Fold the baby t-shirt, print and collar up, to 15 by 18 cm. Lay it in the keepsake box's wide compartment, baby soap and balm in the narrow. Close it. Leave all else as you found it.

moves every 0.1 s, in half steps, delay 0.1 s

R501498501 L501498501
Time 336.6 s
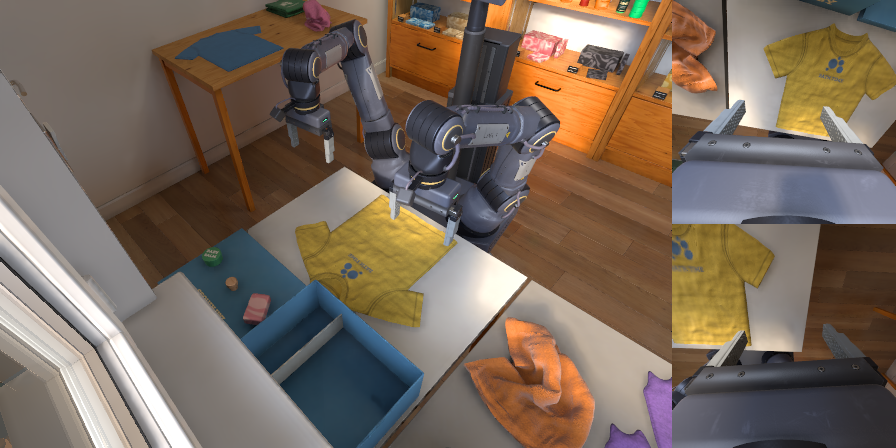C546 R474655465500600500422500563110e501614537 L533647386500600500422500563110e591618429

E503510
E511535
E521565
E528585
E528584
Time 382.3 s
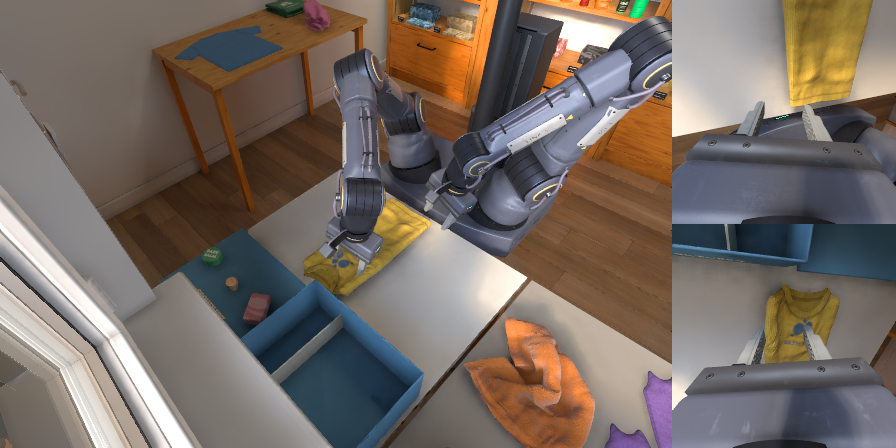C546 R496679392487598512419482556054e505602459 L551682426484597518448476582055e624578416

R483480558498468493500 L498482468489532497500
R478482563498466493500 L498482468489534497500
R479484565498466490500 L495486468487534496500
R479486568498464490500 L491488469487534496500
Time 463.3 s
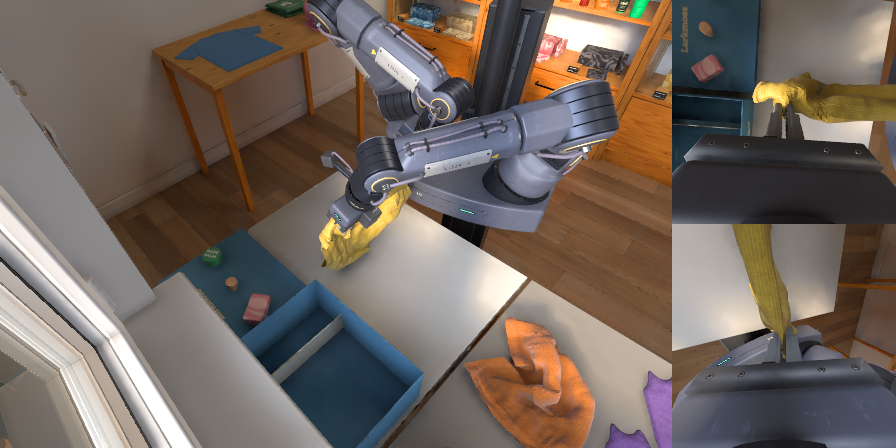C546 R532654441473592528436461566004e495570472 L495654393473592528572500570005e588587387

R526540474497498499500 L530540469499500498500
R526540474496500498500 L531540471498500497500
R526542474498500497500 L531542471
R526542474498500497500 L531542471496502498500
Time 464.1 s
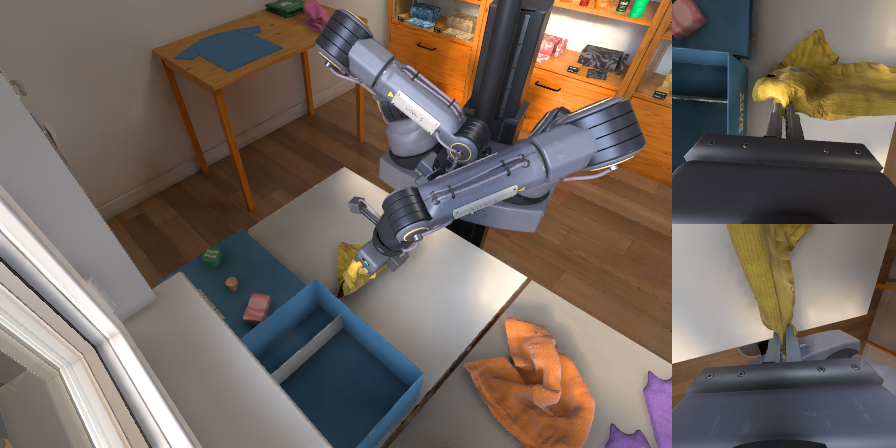C546 R544673428476594525435465567004e500581449 L508672379476594525572500570005e596592379

R525540477498500497500 L529538474
R525538477498500497500 L527538475496500498500
R524536475496500498500 L528536473
R524532478496500498500 L526532474496500498500
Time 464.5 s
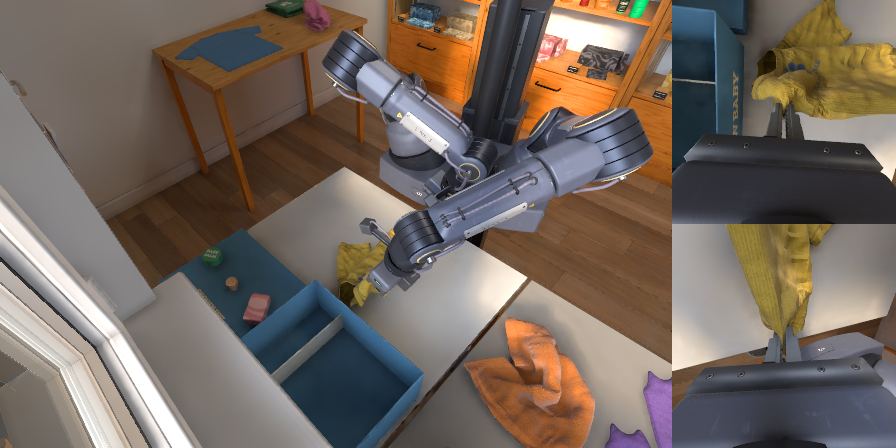C546 R548681423477594524434467568004e502586442 L514680373477595523572500570005e597594377

R522532479 L526532474
R522532479496500498500 L525532477498502497500
R522530479 L524530478498502497500
R520528480496500498500 L522528479496500498500
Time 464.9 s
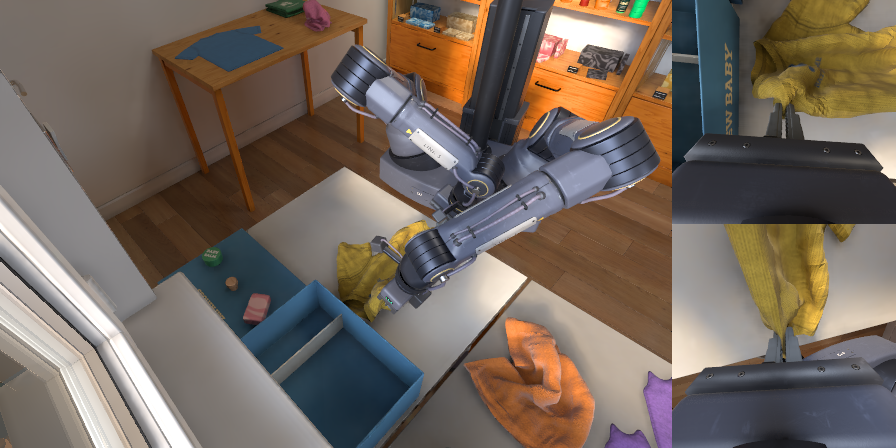C546 R553688418479595522434469568004e506591436 L519687368479595522572500570005e599597375

R519526481498500497500e509528477 L522524479
R519524481e508528478 L520524480497500499500
R518522484498500497500 L519522481498500497500
R516520485 L516520485
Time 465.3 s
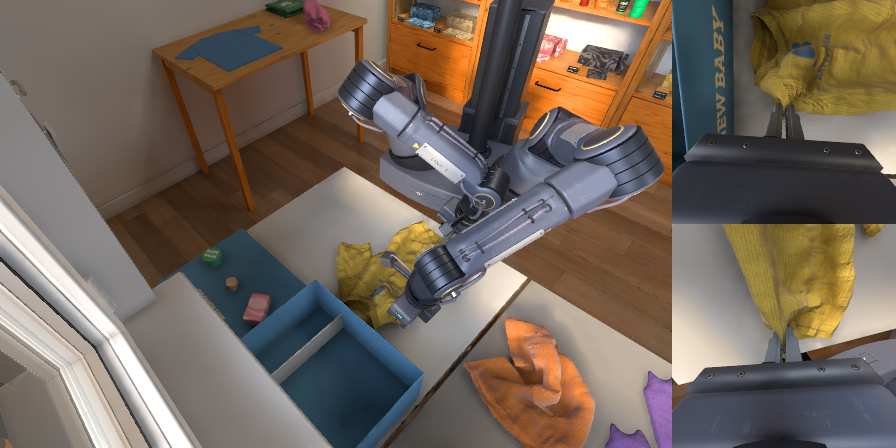C546 R557694414480596521433471569004e509596432 L524693363480596520572500570005e601599373

R513518487497500499500 L516518485
R511516488497500499500 L515516486497500499500
R511512491 L512512490
R507508496
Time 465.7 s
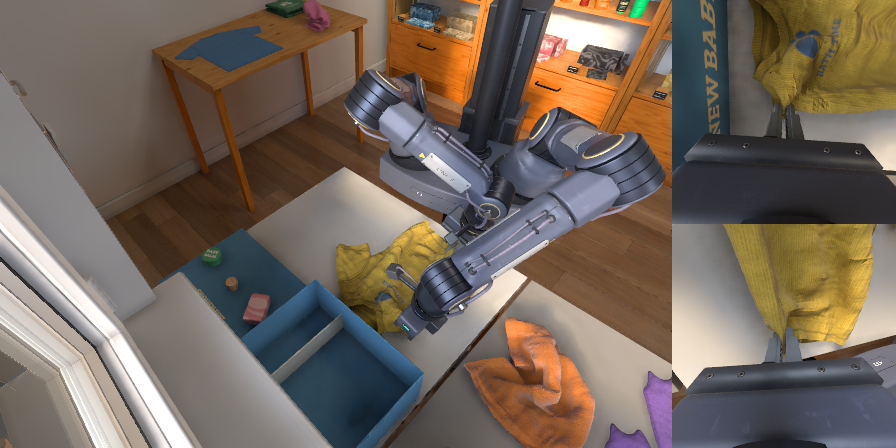C546 R560698410481596519433473569004e512599429 L527697359481596519572500570005e602601372

L502500499
hold
hold
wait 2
R499498503 L499498503
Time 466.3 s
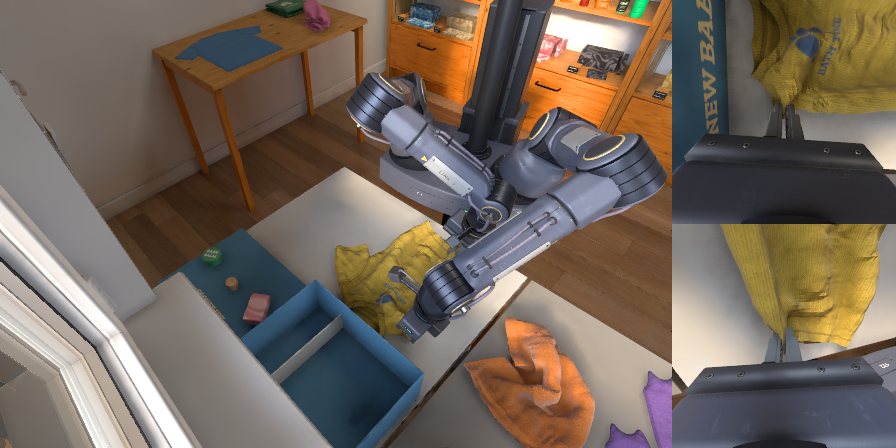C546 R561699410482596519433474569004e513600428 L528698358482597519572500570005e602602372

L498498504
hold
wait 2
R499500503499500498534 L498498501500500500534
hold
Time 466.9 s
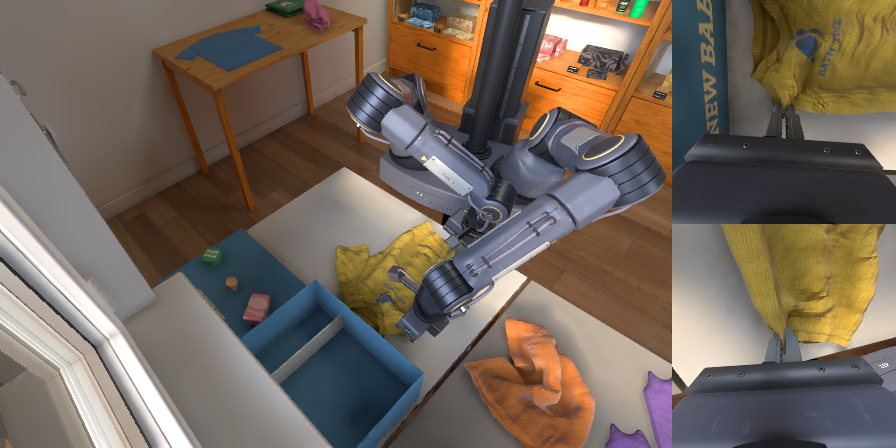C546 R561699410482596519433474569004e513600428 L527698359482597519572500570005e602602372

hold
hold
hold
hold
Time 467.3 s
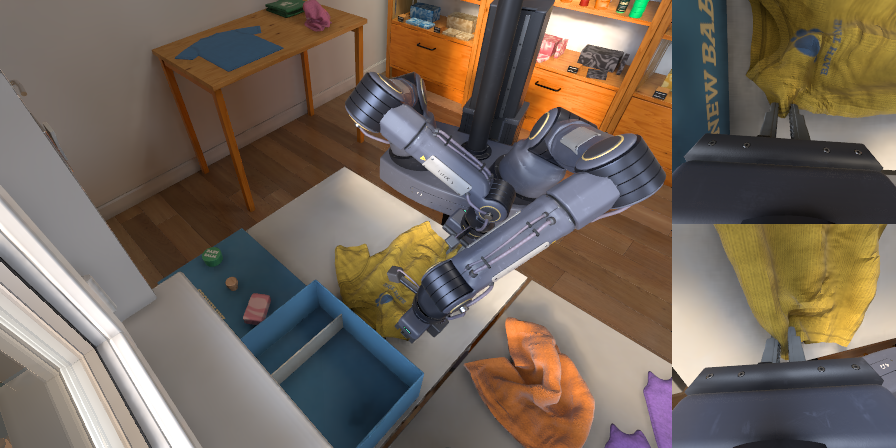C546 R561699410482597519433474569017e512600428 L527698358482596519572500570023e601602372

hold
hold
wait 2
R504492500 L504494500499502498500
R511480495496500498500 L509484496495502496500
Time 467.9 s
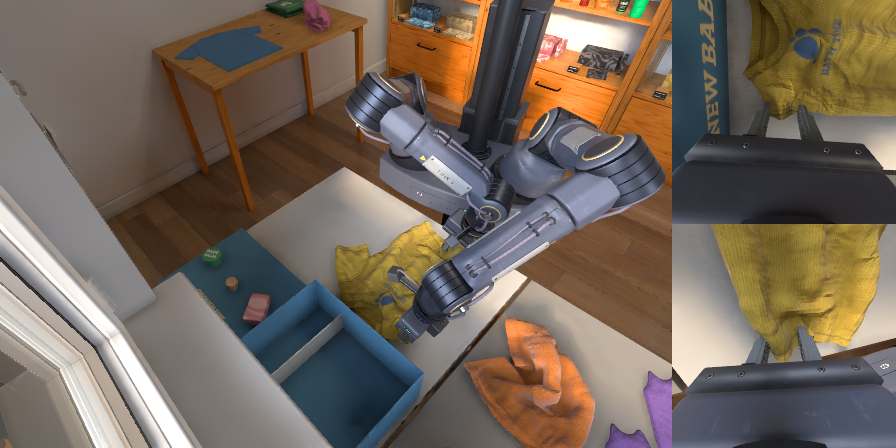C546 R561699410482597519433474569038e512600428 L527698358482597519572500570039e602602372

R514470496494498494500 L513474494493498493500
R513466499493498493500 L514468496493496493500
R509464499493500493500 L514468496493494493500
R507462500493500493500e481482519 L514468496495492492500
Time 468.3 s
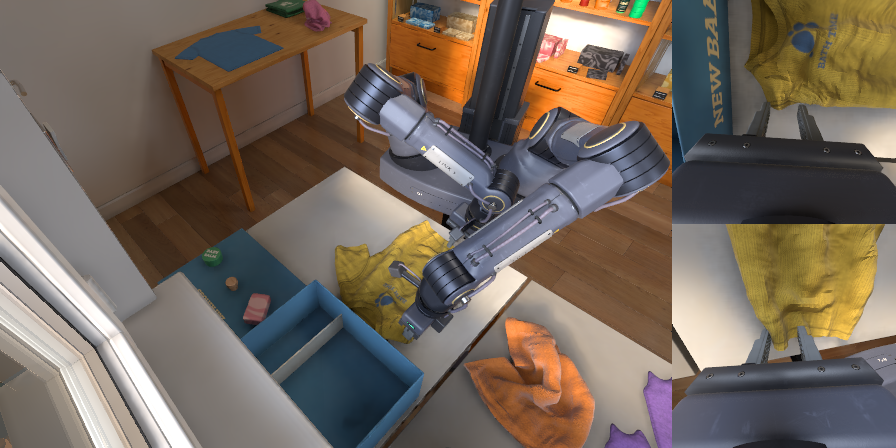C546 R563693409486598515431480570038e512597430 L530693357486598514571500571039e602598374

R505464504493500493500e480484517 L512470500496492493500
R505468504494500494500e485484517 L508472502496492493500
R504476502 L507478503497494495500
L504488502
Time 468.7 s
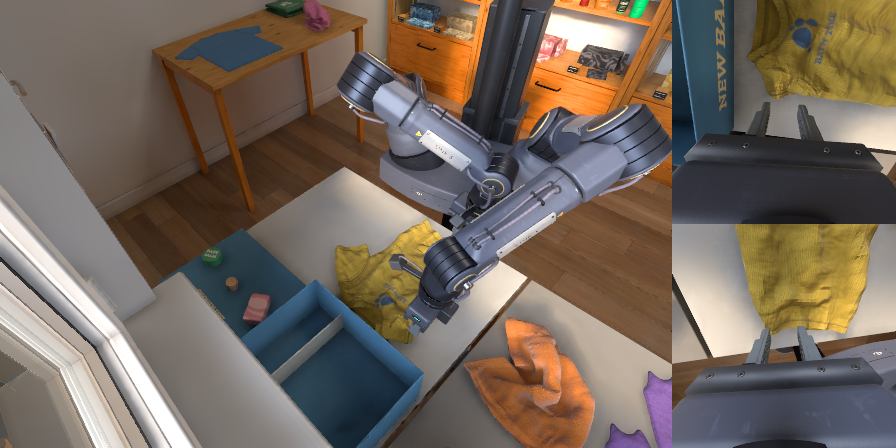C546 R565685409490599510431486571038e508592435 L532686356490599510566499575039e602592377

L503496501500498500500
hold
hold
hold
R495492508497500499500 L501494502499494498500
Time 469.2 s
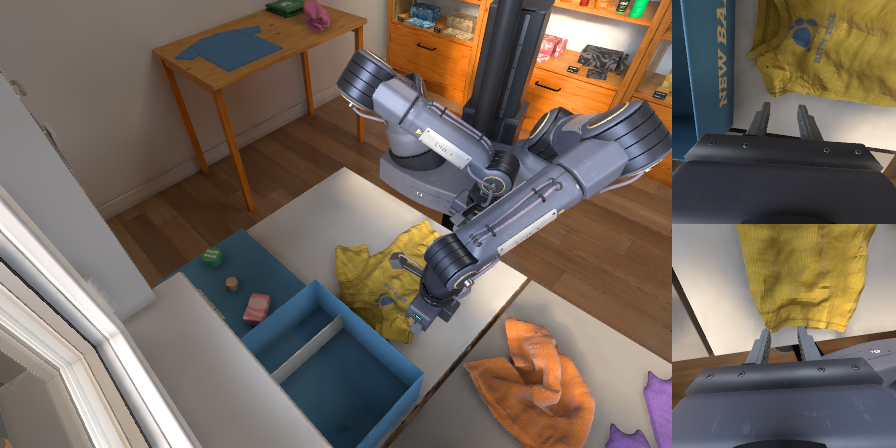C546 R565685409490599510431486571038e508592435 L532686356490599510566499575039e602592378

R490484511496500498500 L501488502498488497500
R485478514495502496500 L502482503497482495500
R484478515497502495500 L502480503497478495500
R480474517495500496500 L502478503497476495500
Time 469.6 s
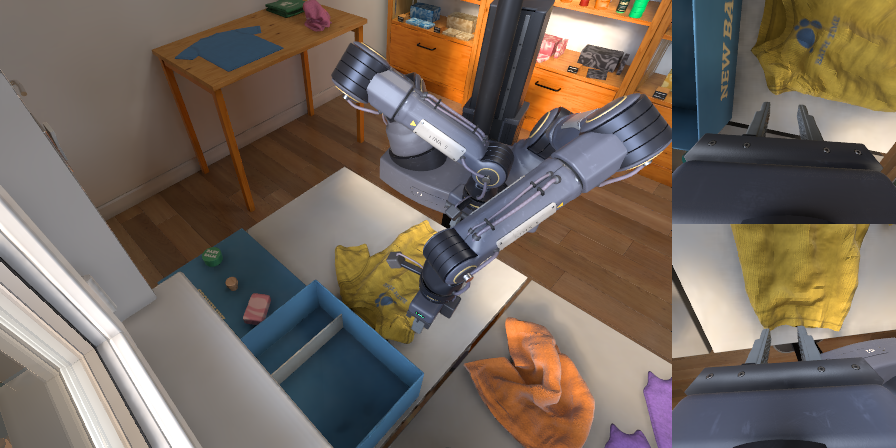C546 R563682411492599508431489571038e506589438 L533684356492599508558498582039e602590379

R480474520495500496500 L504476502496474493500
R476472522494500494500 L504474502496470493500
R475472523494500494500 L505476504496468493500
R470474524494500494500e459482548 L504476502496468493500
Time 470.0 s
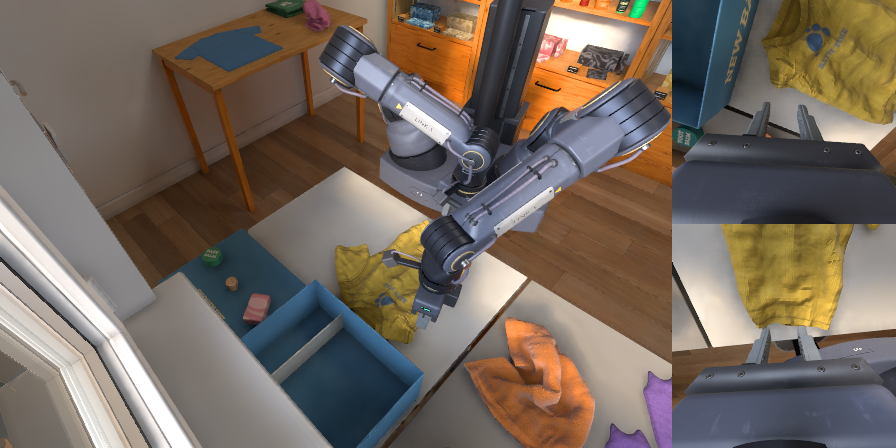C546 R558677414496600504430494572038e500584446 L534679356495600504540499592039e601586383

R470478527494500494500 L504476502495466492500
R466482529495500496500 L501478502496464493500
R463484531498500497500 L502480503498464497500
R461488532499500498500 L501480502499464498500
